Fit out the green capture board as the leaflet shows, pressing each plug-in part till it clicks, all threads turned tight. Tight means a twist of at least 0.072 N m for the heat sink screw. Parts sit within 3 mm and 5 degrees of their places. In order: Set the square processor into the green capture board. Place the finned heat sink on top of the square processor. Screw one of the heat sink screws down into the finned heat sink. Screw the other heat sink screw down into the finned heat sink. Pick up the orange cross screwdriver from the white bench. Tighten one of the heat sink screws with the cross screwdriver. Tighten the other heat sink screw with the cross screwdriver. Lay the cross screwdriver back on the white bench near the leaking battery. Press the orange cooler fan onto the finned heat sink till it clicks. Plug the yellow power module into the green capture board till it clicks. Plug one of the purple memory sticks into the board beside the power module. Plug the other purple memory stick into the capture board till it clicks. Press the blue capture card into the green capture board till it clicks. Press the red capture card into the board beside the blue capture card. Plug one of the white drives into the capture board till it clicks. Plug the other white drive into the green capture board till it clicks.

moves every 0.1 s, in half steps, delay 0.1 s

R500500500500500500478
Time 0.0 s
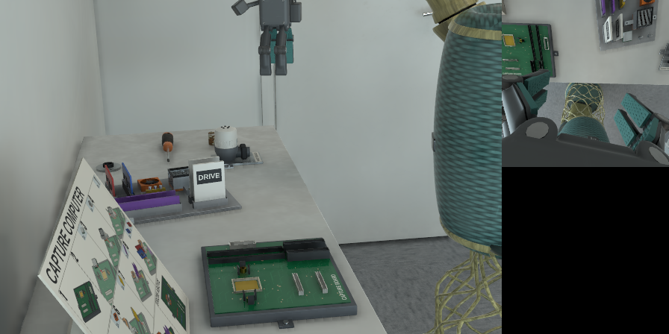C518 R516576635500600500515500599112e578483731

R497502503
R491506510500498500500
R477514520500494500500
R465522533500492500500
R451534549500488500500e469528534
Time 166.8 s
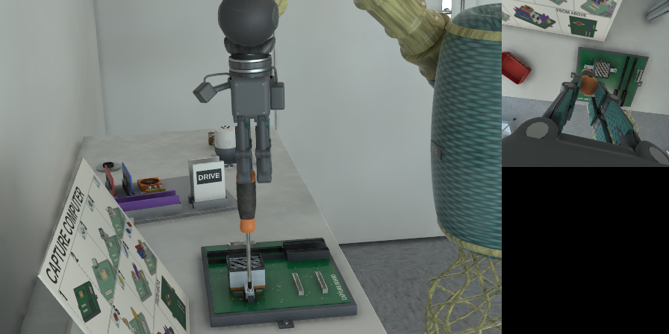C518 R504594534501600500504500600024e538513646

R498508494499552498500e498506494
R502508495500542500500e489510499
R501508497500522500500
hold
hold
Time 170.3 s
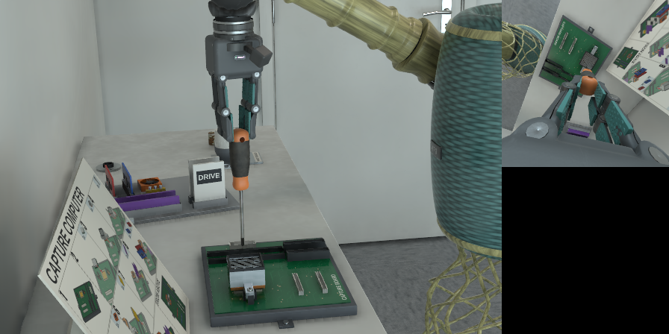C518 R496583557499600501408500460024e515528674

R488514527499440498500e478526527
R491518524500444500500e479526524
R495520516500452500500
R496520512500462500500
R498518507500478500500
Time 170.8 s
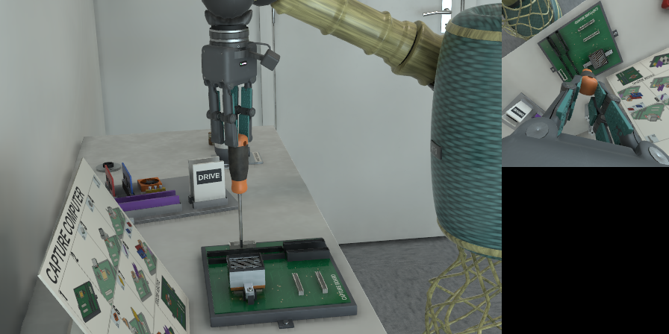C518 R494587563499600500440499420024e509535682

R501516502500490500500
R500508500500496500500
hold
hold
hold
hold
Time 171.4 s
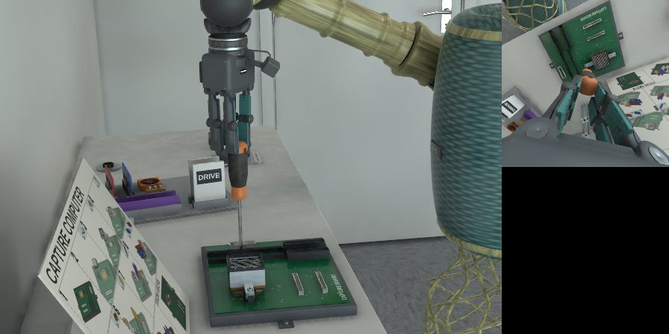C518 R494590564499600500447499415024e508538683

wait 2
R502506495502498499500
R504512494
R503514497
R502510499e494510502
R500508500
R500508500
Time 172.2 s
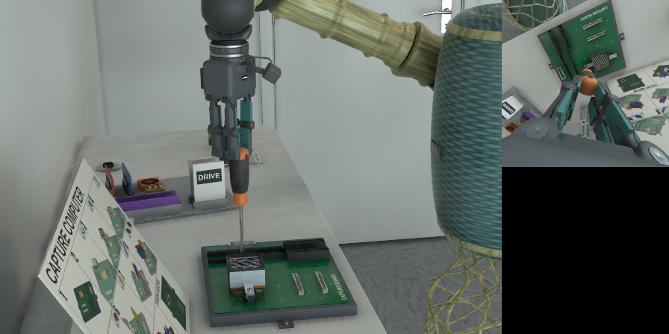C518 R494593563499600501447500415024e507539682

R500508500
R500508500500504500500
R503508501500524500500
R503508503500540500500e505490502
R501508504500534500500
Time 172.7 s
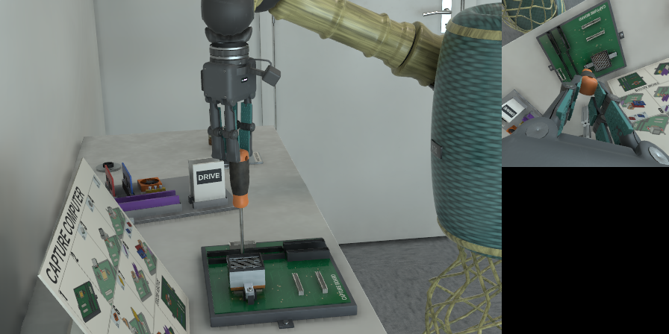C518 R495594563499600500442500418024e508538682

hold
hold
R500508500
R503508497503510501500
R500508500502518499500
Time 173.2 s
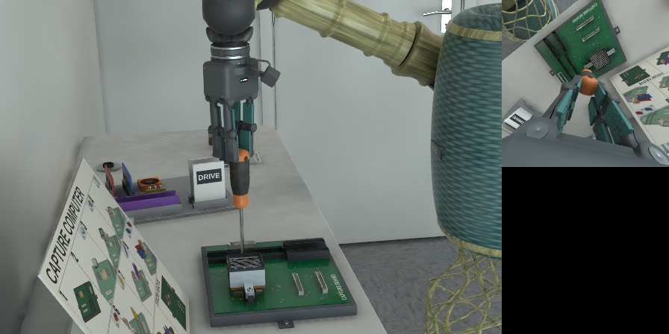C518 R495594564499600500434500425024e508538683

R500506500502526499500
hold
hold
R501506502500510500500
hold
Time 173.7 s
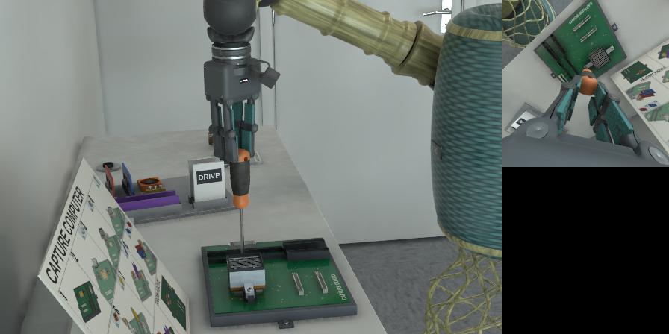C518 R495594564499600501428500431024e509536682

hold
R500506500502518499500
R500506500502526499500e501498497
R500506500502522499500
hold
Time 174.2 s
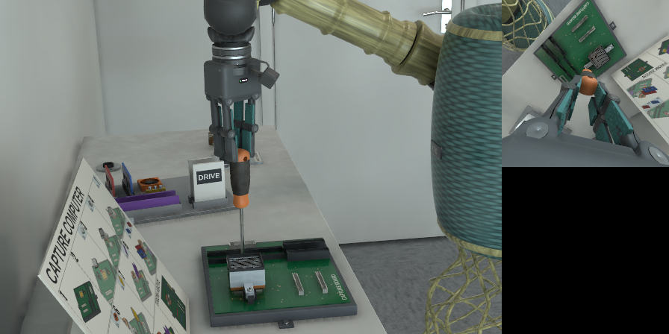C518 R495594564499600501424500435024e509536683

hold
hold
R501506502500518500500
R501506504500526500500
R501506504500522500500
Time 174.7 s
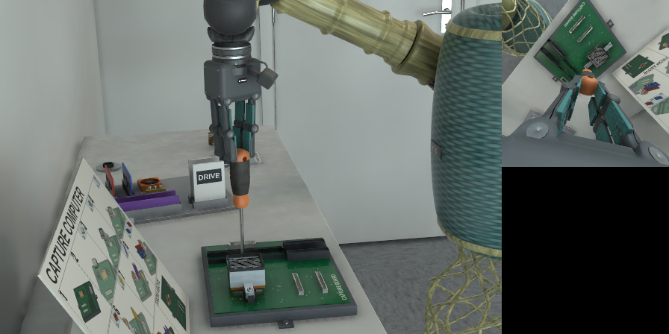C518 R495594564499600500419500441024e509536683

R500506500502514499500
hold
hold
R501506502500518500500
R503506503500526500500
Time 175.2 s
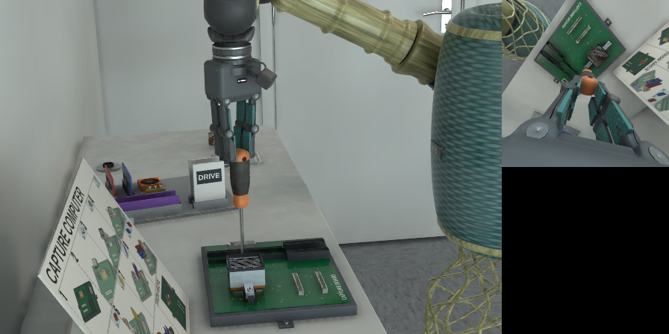C518 R496594564499600501416500445024e509535683

R500506500502522499500
hold
hold
R501506502500510500500
hold
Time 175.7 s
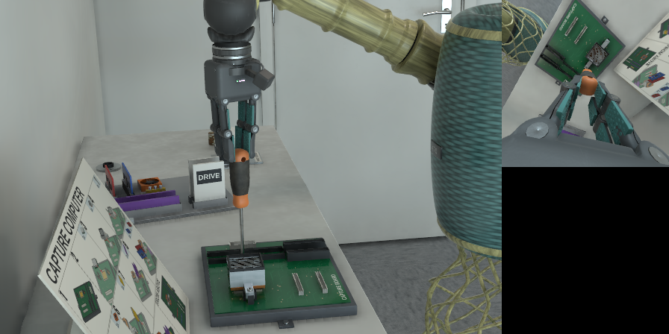C518 R496594564500600501412500452024e510533683

R501506502500512500500
R499506498502520499500e501500496
R502506499502526499500
hold
R501506502500514500500
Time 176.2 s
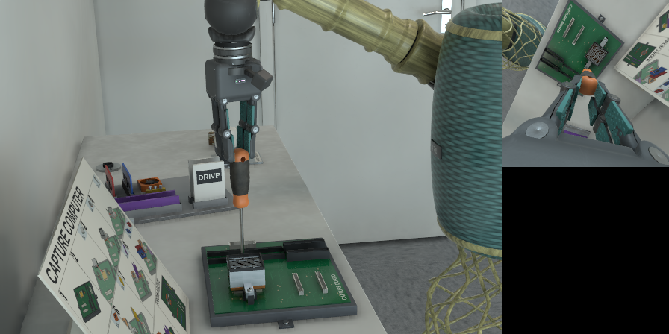C518 R496594565500600501409500459024e510533683

hold
hold
R499506498502518499500
R502506499502526499500
R506506500501524502500
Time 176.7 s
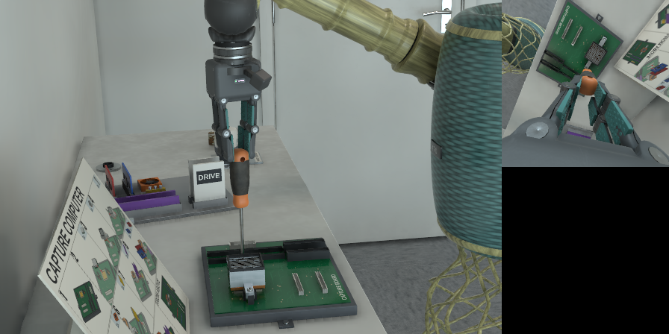C518 R496594565500600501407500464024e510532683

hold
R499506498502510499500
hold
hold
R501506502500518500500
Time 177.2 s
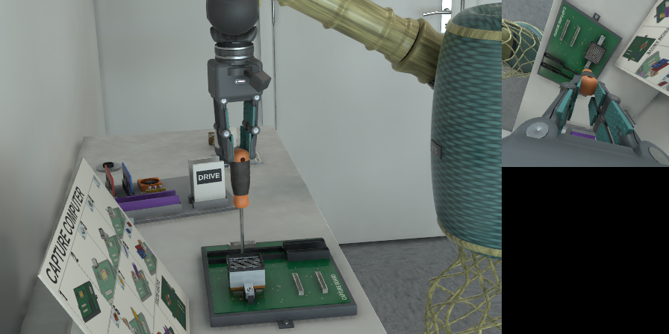C518 R497594564499600502405500468024e511531682

R503506501500526500500e501498504
R503506501500522500500
hold
hold
R497506499501520497500
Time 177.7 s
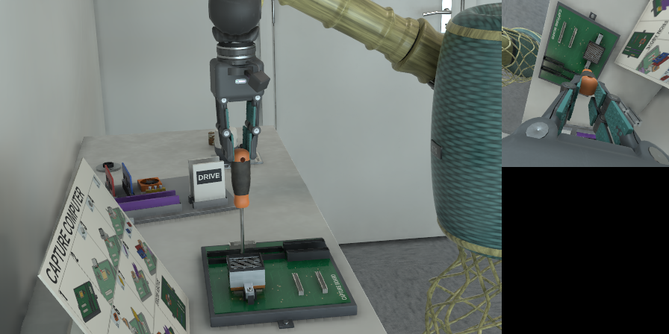C518 R497594565499600501403499476024e512531683

R498506501501528497500
R503506501500524500500
hold
hold
hold
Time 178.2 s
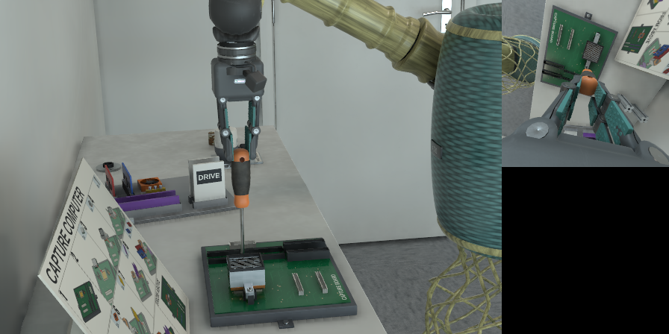C518 R497594565499600501401499485024e512529683

R494504500501500497500
R497500497502492499500
R498498501500490500500
R498496501500490500500
R498492501500492500500
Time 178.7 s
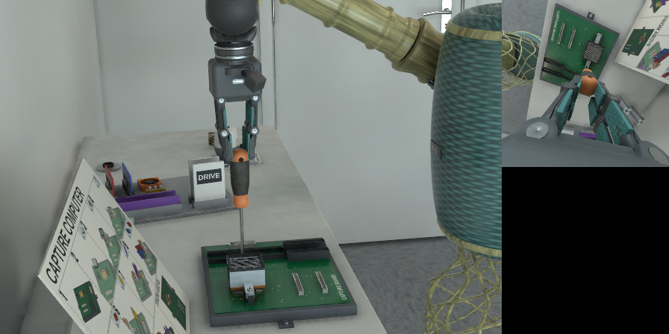C518 R497594565500600501402500479024e512530682

R498490501500492500500
Re498504501
hold
R500500500
hold
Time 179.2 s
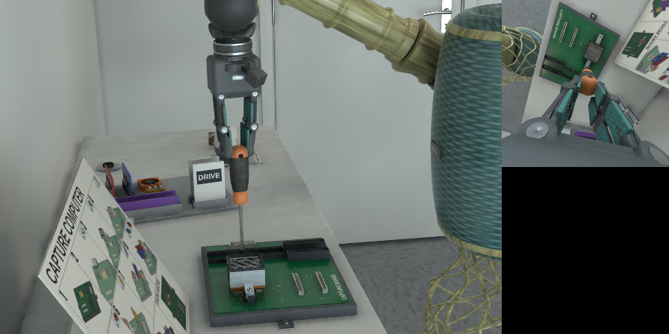C518 R496592565500600501403501475024e512530683

hold
hold
R499488503
R496476508
R487474530498500501500e497494535
R472478558496500499500e491500565
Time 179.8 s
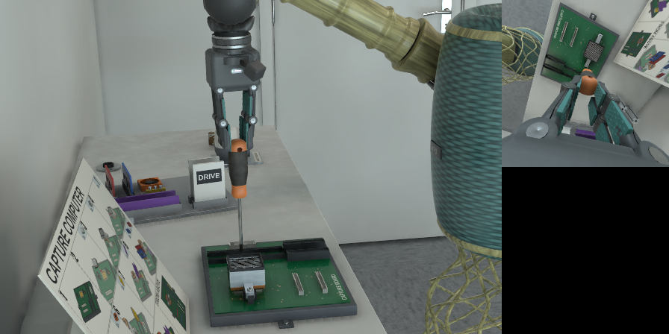C518 R496589566500600501403500475024e512529683

R460482586493502498500e489504591
R456484598493502498500e491506603
R454488600493502498500e492510606
R454490600493502498500e496514605
R455492602493502498500e501518606
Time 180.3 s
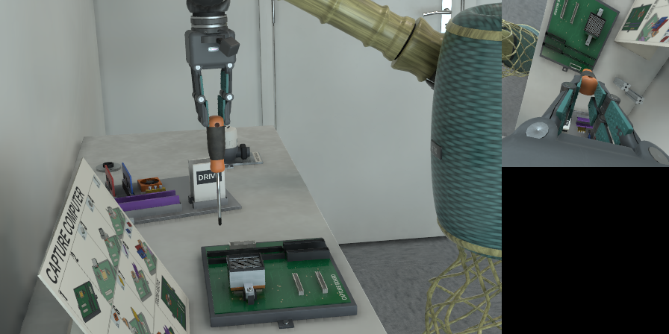C518 R485585590501600494403499476024e510530708

R456494606491502499500e505520606
R460494605491502499500e509522605
R462494604491502499500e514524601
R462496604491502499500e517528598
R460496605490502497500e519532597
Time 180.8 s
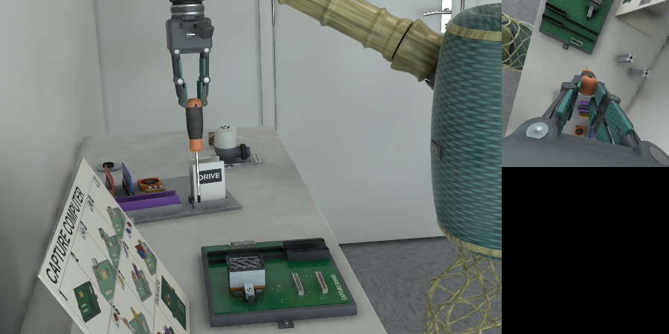C518 R474584619501599486402498478024e513536737

R462498604490502497500e522532594
R466498603491502499500e527532590
R466498603491502499500e530534587
R465498607489502498500e531536584
R468500609489502498500e535536583
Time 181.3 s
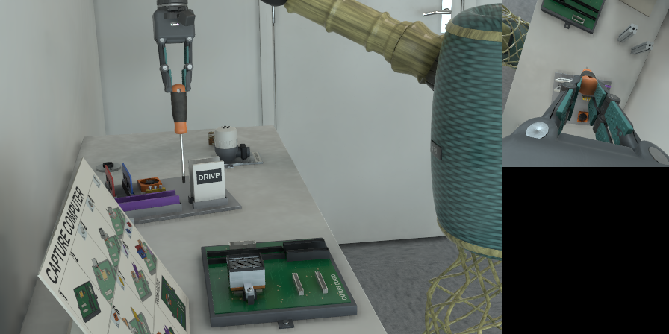C518 R464583648503597476402498480024e520545763

R469502606490502497500e537536576
R469502606490502497500e537536570
R471502605490504497500e541536569
R475502610489504498500e541534564
R475504610489502498500e542534560
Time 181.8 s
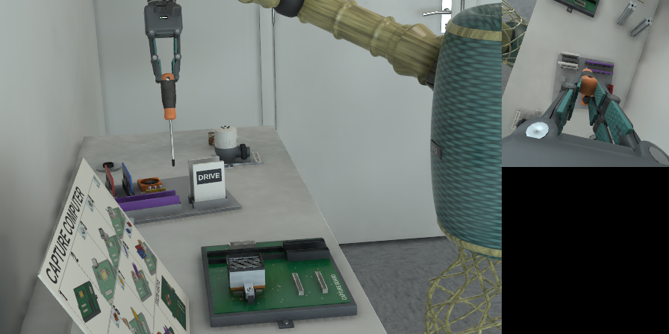C518 R456584678504594465401498483024e530555784

R477502605491502499500e540532554
R479504605491502499500e538532548
R478504607490502497500e536528543
R478506609490502497500e535528539
R482508608491502499500e534526537
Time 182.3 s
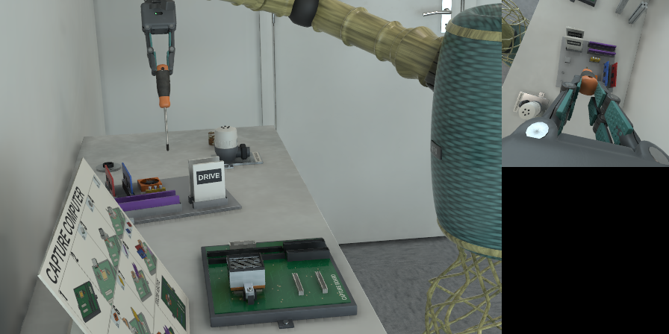C518 R450585706505590457401499485024e541564798

R484508607491502499500e533524533
R483510610490502497500e529522528
R482512608492502496500e525522523
R486514606493502498500
R490518607494502500500
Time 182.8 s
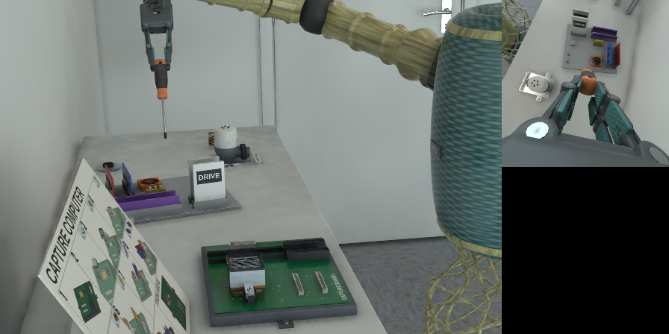C518 R445588739507585448401500487024e550571806

R490526607493502498500
R490534599495502498500
R493556566497500499500e513530513
R499576534498500501500
R499576511
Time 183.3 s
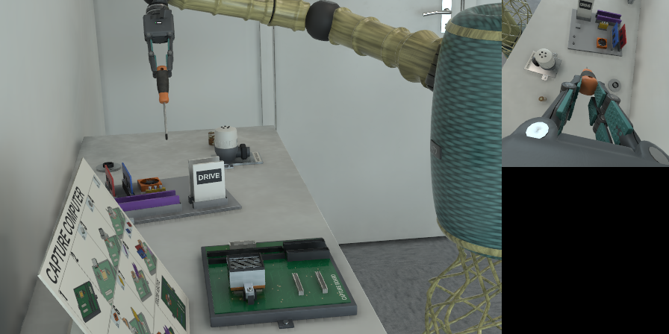C518 R443597763507582443401500488024e555577811

R502562499
R502546495
R502532495
R501522497
R498522505502500499500
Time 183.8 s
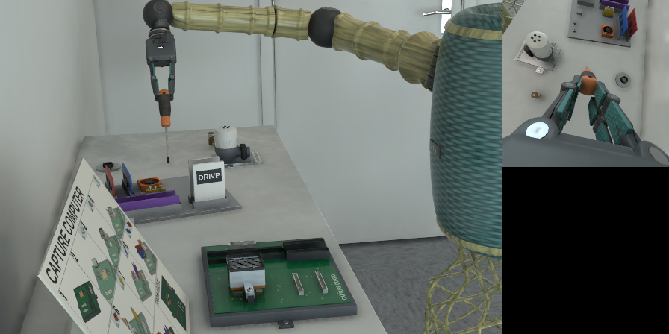C518 R443614765507582443401500488024e557581813

R496528525509500501500
R492540545520500502500
R494548555531500504500
R495548553542500506500
R495548546549500506500e500498500
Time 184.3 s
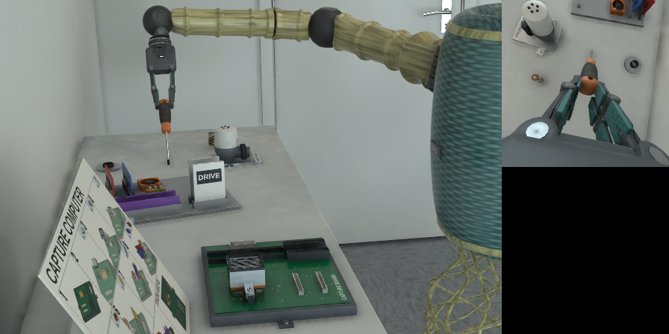C518 R442623774505589455401500488025e557582813

R495544540549500506500e497500499
R494546532544500506500
R495544523540500505500
R498544518531500504500
R499544515522500503500
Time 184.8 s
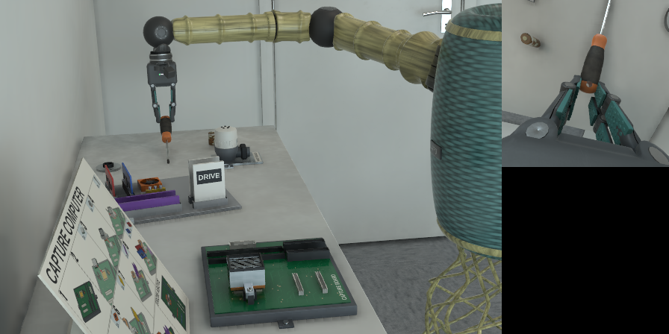C518 R441636783501600491401500488024e557582813

R500542513513500502500
R502538506509500501500
R501530502
R500522500
R500512500
